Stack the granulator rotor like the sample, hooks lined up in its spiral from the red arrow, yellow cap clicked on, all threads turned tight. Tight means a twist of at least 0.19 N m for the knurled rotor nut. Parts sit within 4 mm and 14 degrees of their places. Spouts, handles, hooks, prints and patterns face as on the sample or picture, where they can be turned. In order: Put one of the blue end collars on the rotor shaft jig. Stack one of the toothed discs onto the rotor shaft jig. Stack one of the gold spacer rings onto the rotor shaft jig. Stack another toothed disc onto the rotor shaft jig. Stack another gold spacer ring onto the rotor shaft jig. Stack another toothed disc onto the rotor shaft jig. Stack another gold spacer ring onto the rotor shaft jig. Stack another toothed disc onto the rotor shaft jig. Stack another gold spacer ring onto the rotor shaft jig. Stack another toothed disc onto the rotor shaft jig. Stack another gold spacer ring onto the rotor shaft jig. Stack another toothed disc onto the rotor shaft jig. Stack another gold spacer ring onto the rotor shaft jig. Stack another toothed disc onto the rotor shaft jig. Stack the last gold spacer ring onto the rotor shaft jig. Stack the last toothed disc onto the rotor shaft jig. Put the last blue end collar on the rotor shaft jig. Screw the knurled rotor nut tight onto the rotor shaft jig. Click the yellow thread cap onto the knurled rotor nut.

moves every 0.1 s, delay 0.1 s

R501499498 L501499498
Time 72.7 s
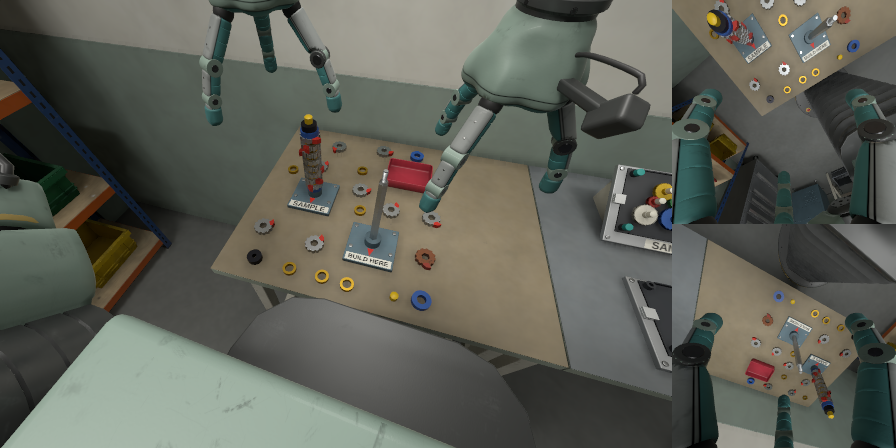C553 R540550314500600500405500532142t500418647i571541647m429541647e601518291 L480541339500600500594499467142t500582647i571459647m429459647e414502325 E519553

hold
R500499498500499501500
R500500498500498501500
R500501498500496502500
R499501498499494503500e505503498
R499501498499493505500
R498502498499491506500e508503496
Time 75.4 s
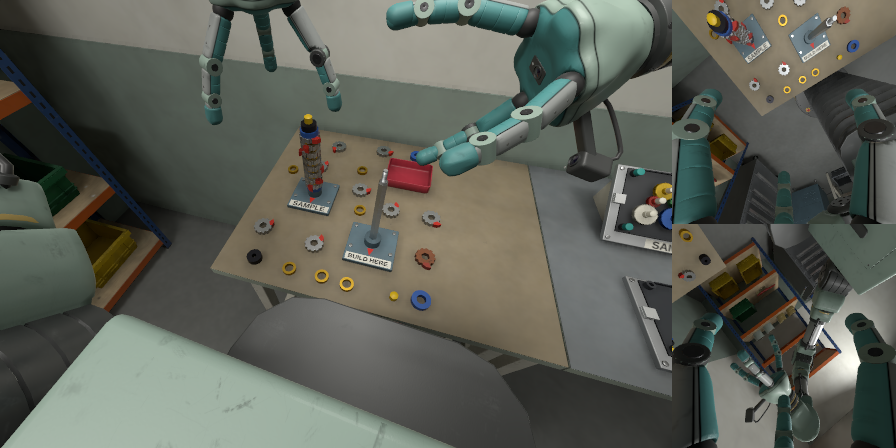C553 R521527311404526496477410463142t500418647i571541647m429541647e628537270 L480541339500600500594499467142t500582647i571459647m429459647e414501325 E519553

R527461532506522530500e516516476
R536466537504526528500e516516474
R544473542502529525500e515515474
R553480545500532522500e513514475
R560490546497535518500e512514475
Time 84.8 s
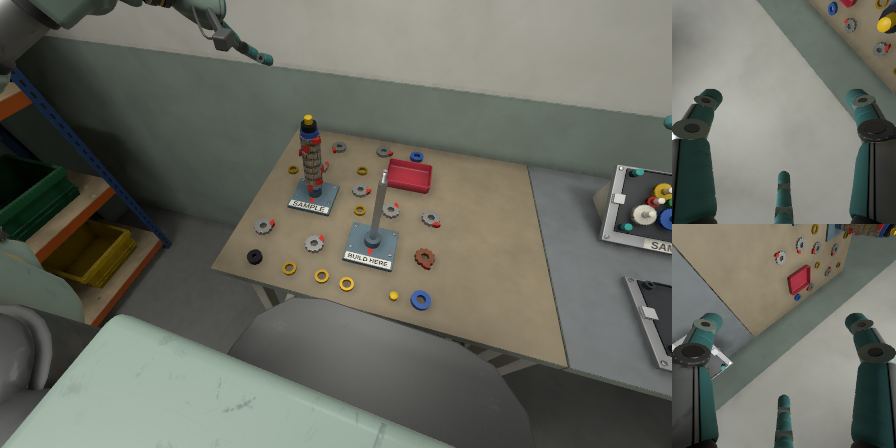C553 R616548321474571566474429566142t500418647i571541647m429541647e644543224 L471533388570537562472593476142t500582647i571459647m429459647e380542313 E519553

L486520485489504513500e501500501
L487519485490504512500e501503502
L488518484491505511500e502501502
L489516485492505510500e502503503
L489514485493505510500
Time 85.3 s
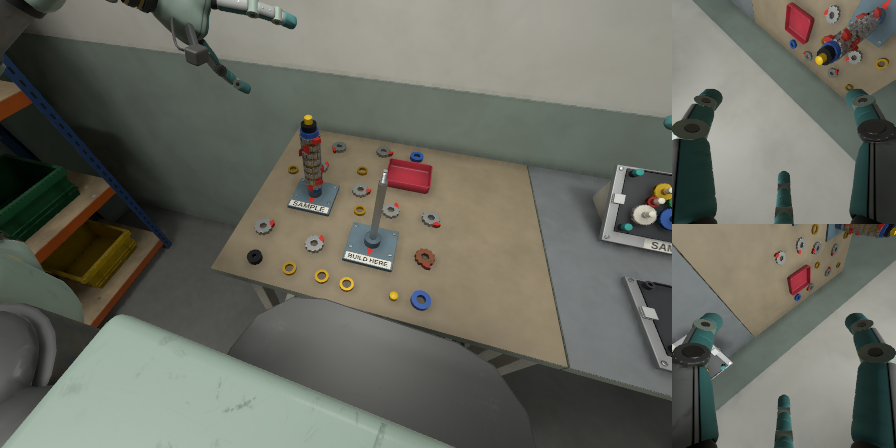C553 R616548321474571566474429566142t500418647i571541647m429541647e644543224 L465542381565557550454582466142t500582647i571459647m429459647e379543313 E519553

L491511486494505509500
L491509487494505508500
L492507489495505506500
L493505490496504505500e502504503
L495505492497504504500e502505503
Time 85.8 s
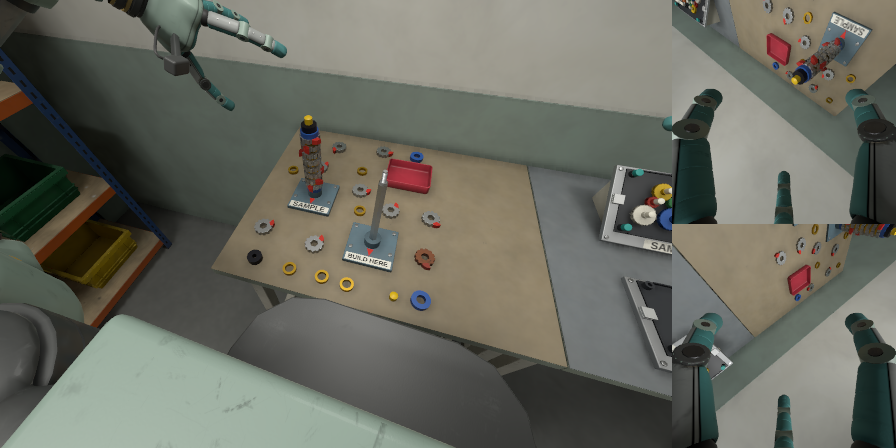C553 R616548321474571566474429566142t500418647i571541647m429541647e644543224 L462547376562568540443573463142t500582647i571459647m429459647e379543313 E519553

L496503493498503503500
L497501496499502502500
L498500497
hold
hold
hold
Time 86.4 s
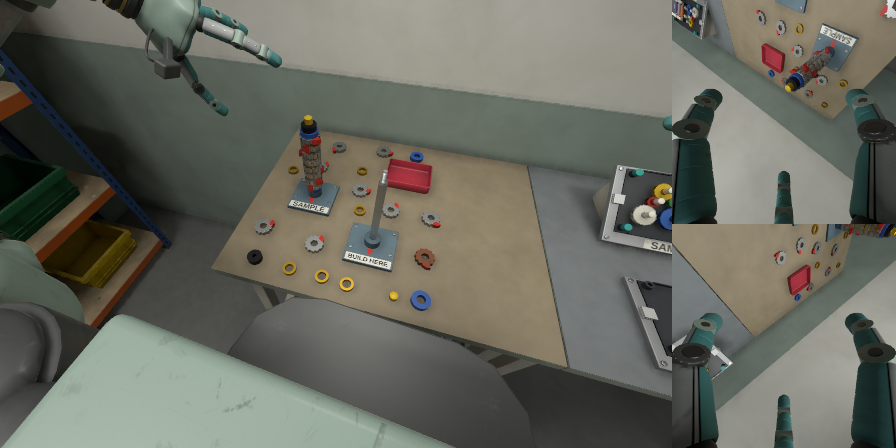C553 R616548321474571566474429566142t500418647i571541647m429541647e644543224 L461549374560571537440571463142t500582647i571459647m429459647e379544313 E519553

hold
hold
L500498498
L500497498
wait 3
Rt500504500i497499500m503498500
Rt500509502i489494503m511494503
Rt500532507i487492503m513493503
Rt500533506i487492503m513493503
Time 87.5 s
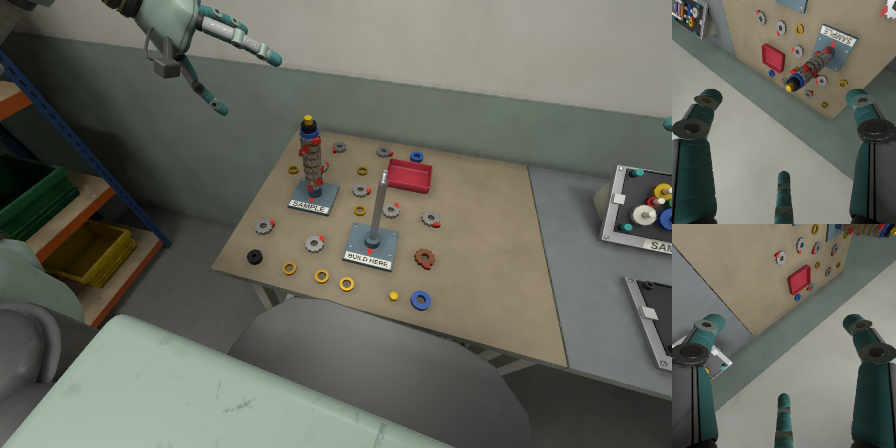C553 R616548321474571566474429566132t500425648i564537648m436537648e644543224 L461548374560571537440571463142t500582647i571459647m429459647e379543313 E519553

Rt500534502i490494501m510494501
Rt500538494i491495500m509495500
Rt500538488i493496499m507496499
Rt500537482i493496499m507496499
Rt500532476i493496498m507496498
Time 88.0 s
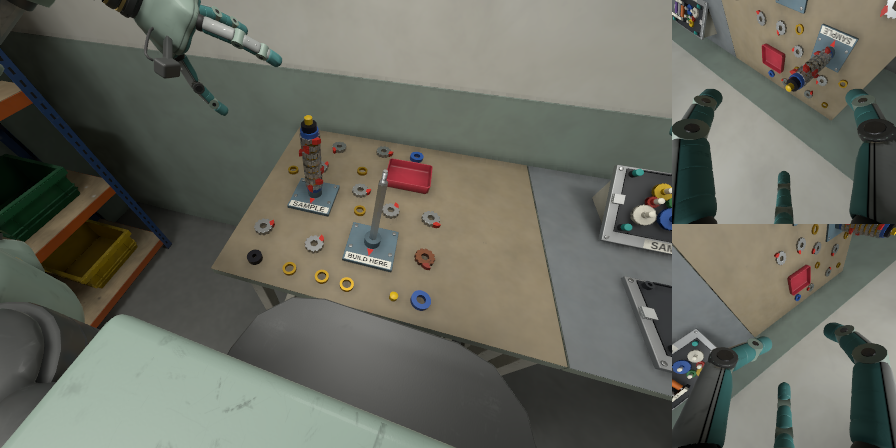C553 R616548321474571566474429566067t500488645i549528649m451528649e644543224 L461548374560571537440571463142t500582647i571459647m429459647e379543313 E519553

Rt500527474i494496498m506496498
Rt500521478i495497498m505497498
Rt500516482
Rt500508485
hold
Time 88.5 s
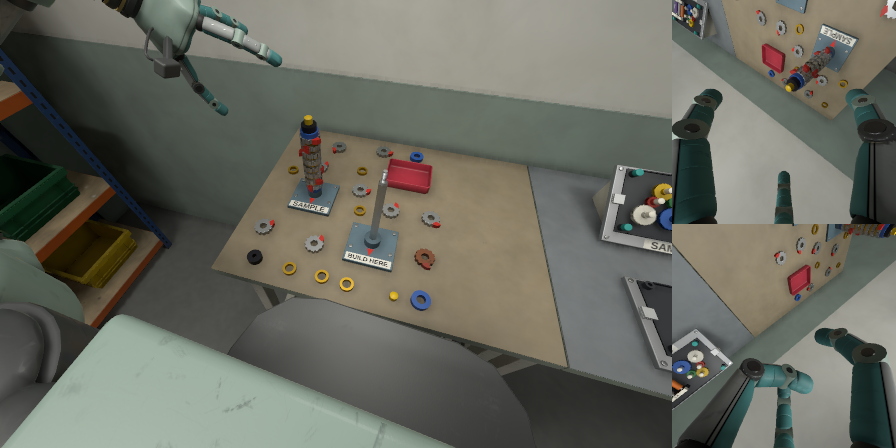C553 R616548321474571566474429566064t500527610i541523647m459524647e644543224 L461548374560571537440571463142t500582647i571459647m429459647e379543313 E519553

Rt500500495
R500499498t500499496
hold
Rt500500498
hold
R500499499
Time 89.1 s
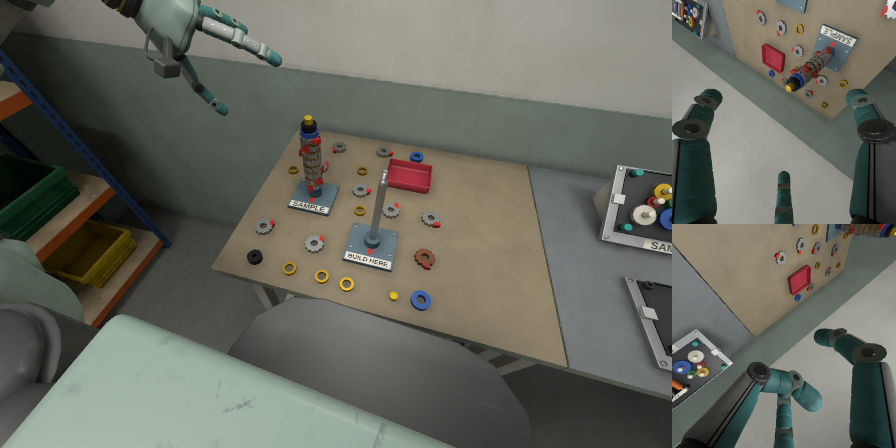C553 R616548321474571566474429566065t500528600i541523647m459524647e644543224 L461548374560571537440571463142t500582647i571459647m429459647e379543313 E519553

hold
Rt500500501
Lt500497500i495503501m505503501
Rt500500502 Lt500481506i484509505m516509505
Lt500467507i484509504m516509504
Lt500467506i486508503m514508503
Lt500463499i490506500m510506500
Lt500461492i492505499m508505499
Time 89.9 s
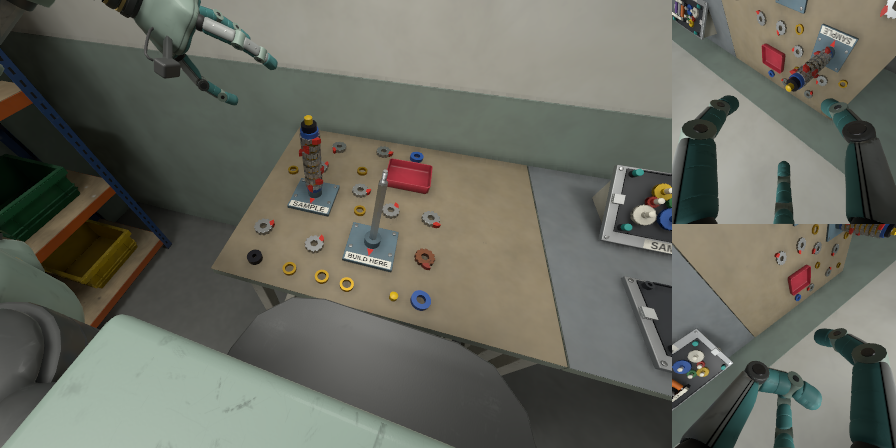C553 R616548321474571566474429566065t500528602i541523647m459524647e644543224 L461548374560571537440571463098t500547654i553469651m447469651e379543313 E519553

Lt500461486i493504499m507504499
Lt500464480i493504498m507504498
Lt500469475i493504498m507504498
Lt500474473i493504497m507504497
Lt500480477i495503498m505503498
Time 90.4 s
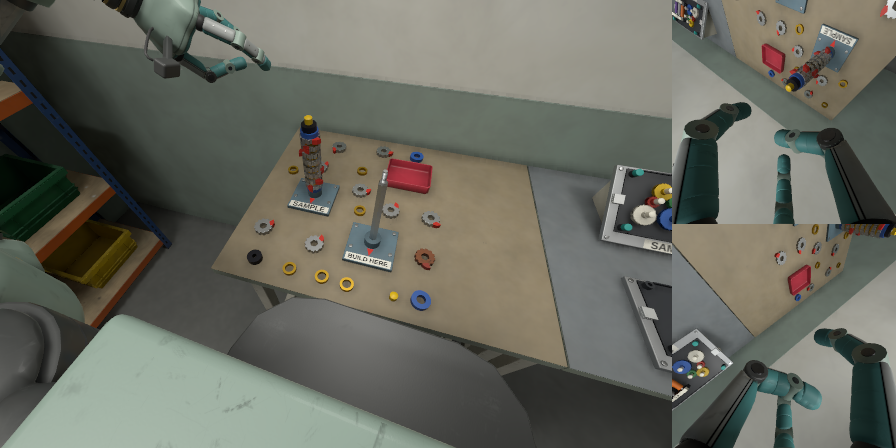C553 R616548321474571566474429566065t500528602i541523647m459524647e644543224 L461548374560571537440571463057t500487627i541476648m459476648e379543313 E519553

Lt500488485
Lt500495488
hold
R500501499e500504503 L499501498t500501496e502503502
R500507499e500510503 L499508498t500501496e502510502
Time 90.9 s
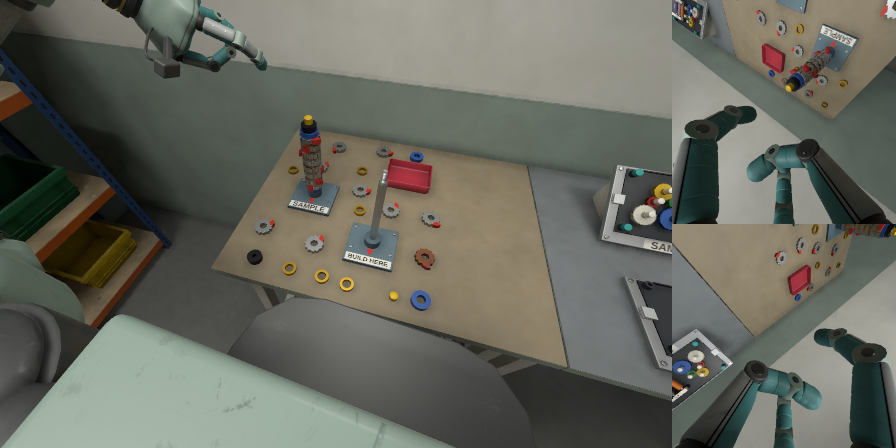C553 R616548321474571566474429566065t500528602i541523647m459524647e644543224 L461548374560571537440571463061t500471603i538478647m462478647e379544313 E519553

R500516499e500519503 L499517498e502518502
R500522499e500524502 L500522499e502523502
R499522499e500524503 L500521499t500500499e502523502
R499515499e500518502 L500515499e502517502
hold
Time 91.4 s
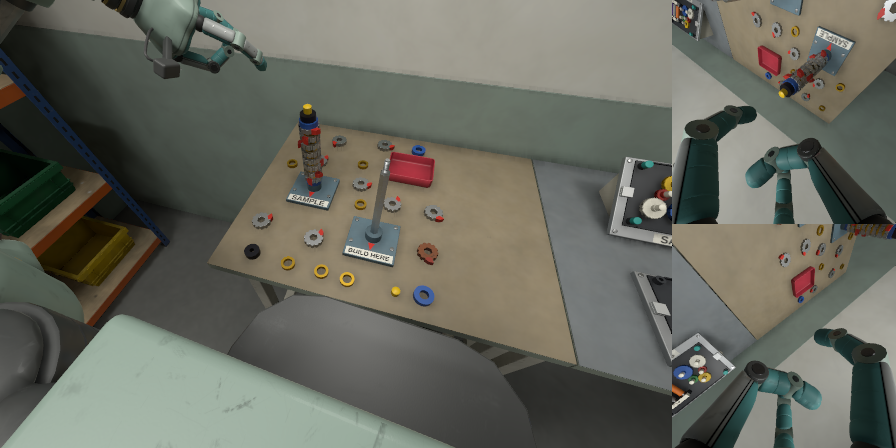C553 R616548321474571566475429566065t500528602i541523647m459524647e644544224 L461548374560571537440571463061t500472600i538478647m462478647e379544313 E519553

R500500498 Lt500500501
hold
Lt500500502
hold
hold
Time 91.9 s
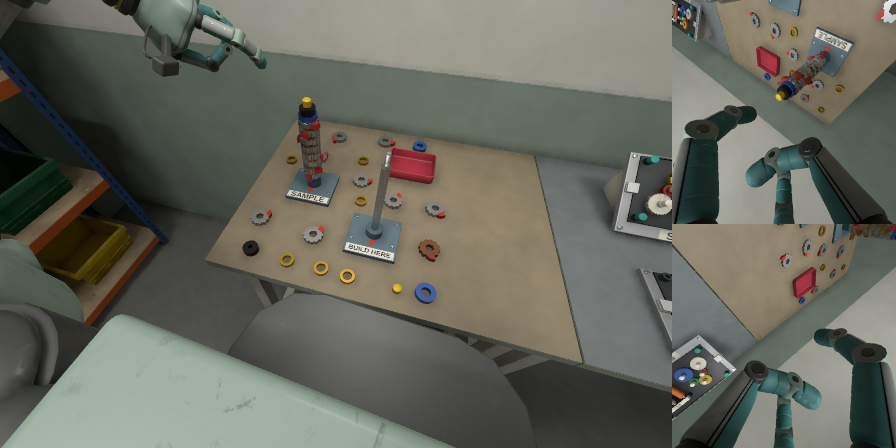C553 R616548321474571566474429566065t500528602i541523647m459524647e644543224 L461548374560571537440571463061t500472602i538478647m462478647e379543313 E519553

Lt500500501 B500499503
B498494512
B496487525
B494479540
B493472552
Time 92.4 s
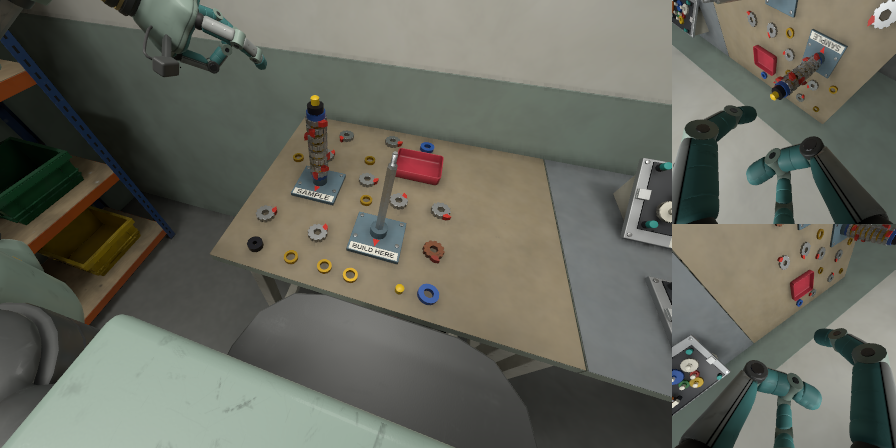C553 R617547321474571566474429566065t500528602i541523647m459524647e645543223 L461548373561571537440571463061t500472602i538478647m462478647e380543312 E519553

B491467563
B490463570
B490461575
B491460577
B491460576
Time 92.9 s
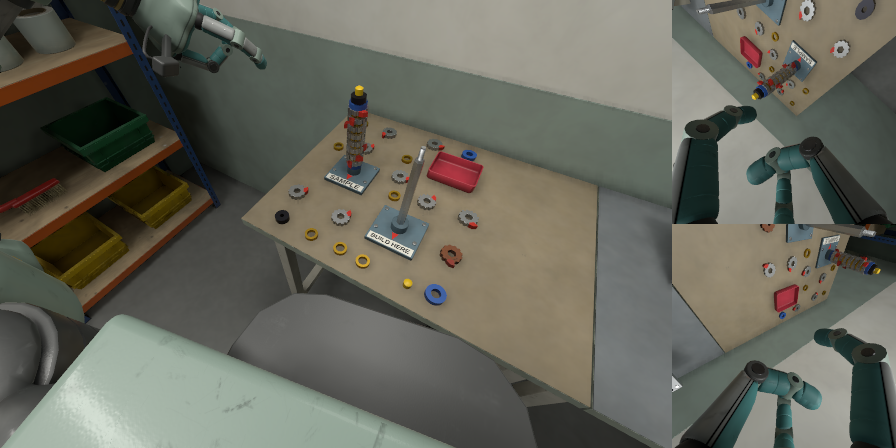C553 R616548321474571566474429566065t500528602i541523647m459524647e644543224 L461548374561570537440571463061t500472603i538478647m462478647e380543313 E519553

B491462571
B491466564
B492472555
L498499500 B494478543
B496485529
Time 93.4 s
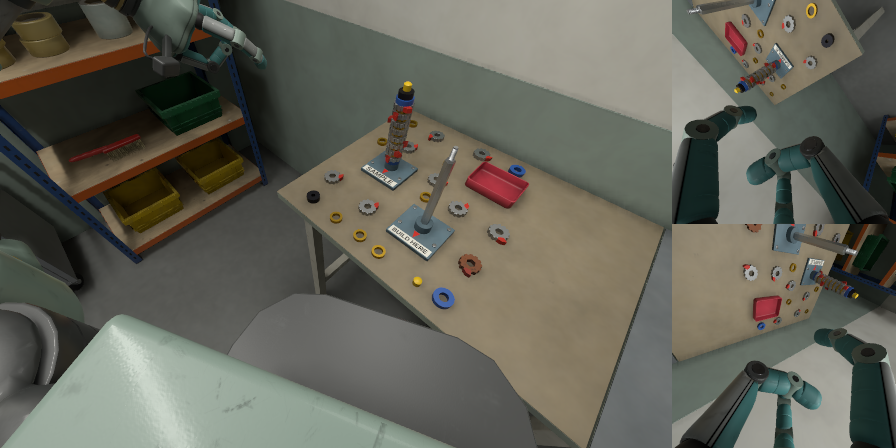C553 R616548322474571566475429566065t500528602i541523647m459524647e643543225 L460547374560571537440571463061t500472603i538478647m462478647e379543314 E519553

B498493515
hold
hold
hold
hold
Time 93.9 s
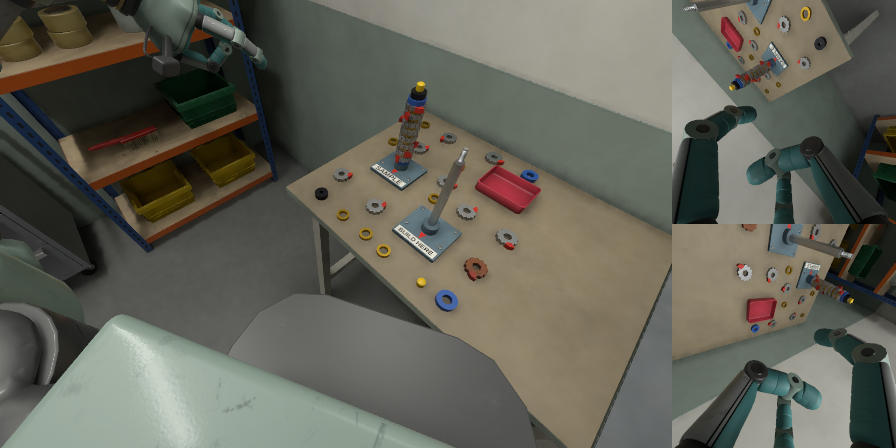C553 R616548321474571566474429566065t500528602i541523647m459524647e644543224 L461548374561571537440571463061t500472602i538478647m462478647e380543313 E519553

hold
hold
hold
hold
hold
hold
